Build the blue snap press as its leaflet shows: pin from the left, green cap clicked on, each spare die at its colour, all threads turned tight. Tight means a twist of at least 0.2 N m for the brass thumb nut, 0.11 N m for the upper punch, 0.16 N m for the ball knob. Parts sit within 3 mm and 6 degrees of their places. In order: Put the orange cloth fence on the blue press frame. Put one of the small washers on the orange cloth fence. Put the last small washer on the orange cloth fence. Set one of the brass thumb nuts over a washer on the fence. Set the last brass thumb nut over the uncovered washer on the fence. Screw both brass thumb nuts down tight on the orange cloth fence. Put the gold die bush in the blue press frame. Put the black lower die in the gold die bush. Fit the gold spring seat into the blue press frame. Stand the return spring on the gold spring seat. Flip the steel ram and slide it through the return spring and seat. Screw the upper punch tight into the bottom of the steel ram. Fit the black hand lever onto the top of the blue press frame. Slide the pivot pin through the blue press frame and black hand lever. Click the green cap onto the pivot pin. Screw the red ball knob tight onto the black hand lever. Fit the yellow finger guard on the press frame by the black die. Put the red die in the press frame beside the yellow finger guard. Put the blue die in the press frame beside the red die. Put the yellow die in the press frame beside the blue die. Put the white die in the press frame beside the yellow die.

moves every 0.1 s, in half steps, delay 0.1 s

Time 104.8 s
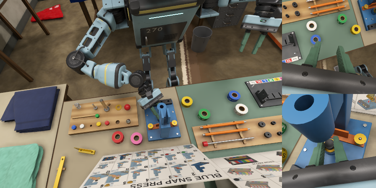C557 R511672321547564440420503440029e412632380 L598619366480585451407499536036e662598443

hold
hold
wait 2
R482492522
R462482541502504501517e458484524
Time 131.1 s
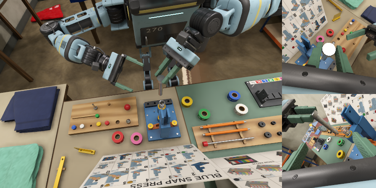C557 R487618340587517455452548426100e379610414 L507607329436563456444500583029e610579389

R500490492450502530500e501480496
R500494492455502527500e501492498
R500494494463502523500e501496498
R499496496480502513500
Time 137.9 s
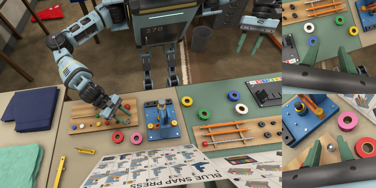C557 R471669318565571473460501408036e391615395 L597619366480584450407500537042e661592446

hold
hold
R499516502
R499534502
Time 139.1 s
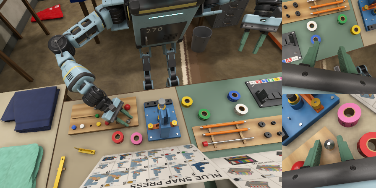C557 R471677319565571473460501408022e392619395 L598619366481585451407500536042e661592446

hold
hold
hold
R501476502502502499500 L472502497499516496500
R504450507509504496500 L442504493498534491500
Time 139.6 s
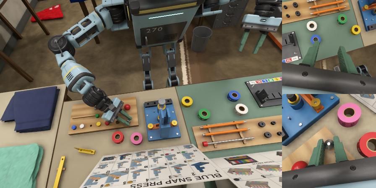C557 R471675319565571473460502408021e391618395 L596619366479585451408501540042e661591444

R511440522528508489500 L418506490499548487500
R522442535548514482500 L406506489498560485500
R526448542559516481500e508478488 L406506489494566484500
R528454543560516483500 L413506491493568488500
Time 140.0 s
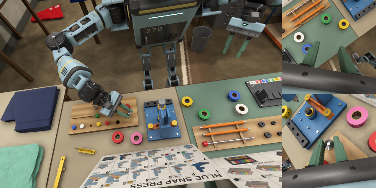C557 R475663326571570489454534418021e391614394 L577620364470587460434511574042e655585430

R526456542561516488500 L418506490491568489500
R522460541563516490500 L422506491490568491500
R521460539562514492500 L423504494488568492500
R521460537563512496500 L425504494485568496500
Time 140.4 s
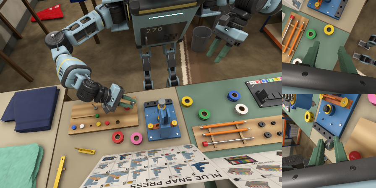C557 R480653334576564512449569449021e394611391 L559621362459587472480521596042e647585416

R521460537562512500500 L427504493484568498500e464508449
R523462537564512503500 L427504493482568499500e462508450
R521460539565510505500 L427504493479566501500e458512449
R520458541564508509500 L427504493479566502500e457516451
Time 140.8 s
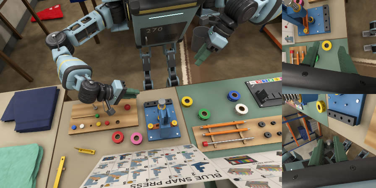C557 R485645343577554534445583491021e398609387 L543622360449584484528534590042e639587405

R522454541561506512500 L427504493478566504500
R523452544560504514500 L427504495477564508500
R520454541553504512500 L425504494475564510500
R518462534541502511500e511484491 L423504494472564511500
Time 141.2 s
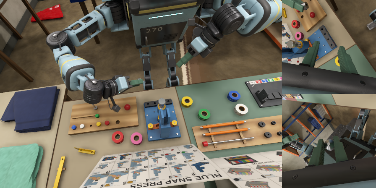C557 R489634352573543553437573528021e401606384 L527623359440580497563550559042e628593394

R509478519521500506500 L419504493472562513500
R504492507 L415504492471562515500e434532459
L409502490470560519500
R500500500500500500500 L405504491470556519500
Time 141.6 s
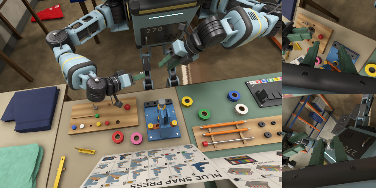C557 R491631354572540557435568535021e402604383 L509623357433573510574566513042e613600385

L419506493475544516500
L439502494482530512500
L468500495490516508500
L490500497
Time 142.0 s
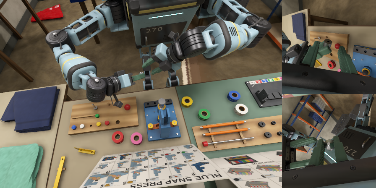C557 R490632354572540557435568535021e402604383 L495624356430569517568572486042e600605380

hold
L500500500
L498502501
L489512501501498498500
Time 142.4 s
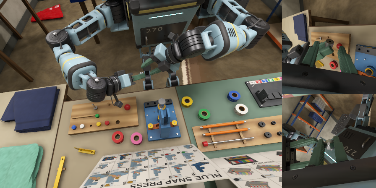C557 R491632354572540557435568535021e402604383 L495624356429569517567573486042e600605380

L483524502
L476528504
L476526504
L478522504500498500500
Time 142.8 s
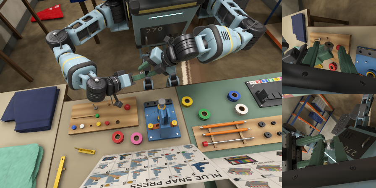C557 R491632354572540557435568535021e402604383 L490630356430569516568572486042e597608380

L480520505
L487512503
hold
hold
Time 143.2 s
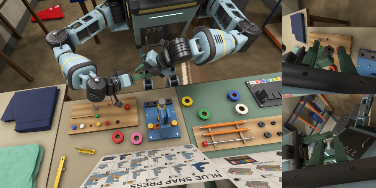C557 R491632354572540557435568535021e402604383 L488632357430569516568572487042e595609379

L502500501500500500470
hold
hold
hold
hold
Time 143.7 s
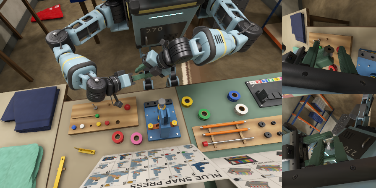C557 R491632354572540557435568535021e402604383 L488632357430569516568572487031e595609379

hold
hold
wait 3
R500500500500500500518
hold
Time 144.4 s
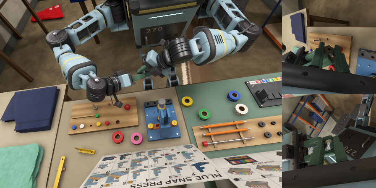C557 R491632354572540557435568535024e402604383 L488632357430569516568572487021e595609379

hold
hold
R490494491 L511494497502498501500
R472484474 L532484490506494502500e529490506
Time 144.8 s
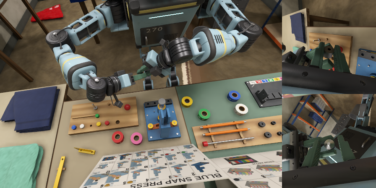C557 R490631354572540557435568535039e402604383 L489632357430569516568572488021e596609380

R479478457486496505531 L549494480515480504500
R506478446463486513500 L557524474528462510500
R531484446445478520500 L558544470538452514500
R542492453440476523500 L554546469541450515500
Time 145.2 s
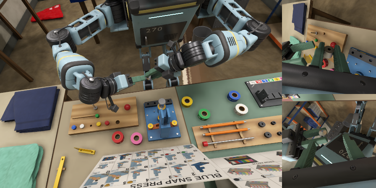C557 R490627343563558551428568512070e410598378 L500636351422562510563576519021e609613383

R540494459442472524500 L545542471545452516500
R535496462445468527500 L538542473547454519500
R536494460447466529500 L539540471547456519500
R538494460450464530500e573446484 L539538469548458521500
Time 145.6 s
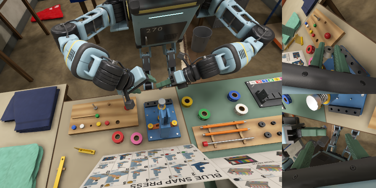C557 R498626335539586533419549469070e423588372 L509645345413549500538568563021e620624389

R538492460454462533500 L536538466549460524500
R541490457455460535500 L535540464549462524500e520544526
R541486457462464533500 L534538459551466526500e512544524
R539486463471470530500 L531542455552468529500
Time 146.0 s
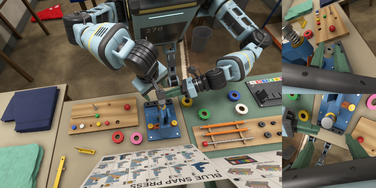C557 R507624326510599509425514435070e442578370 L517653337406534491506542591021e624634395

R528492472482480522500 L525548447552470529500
R514496487491490510500 L516546440552472531500
L496542447541480524500
L468528466523490515500
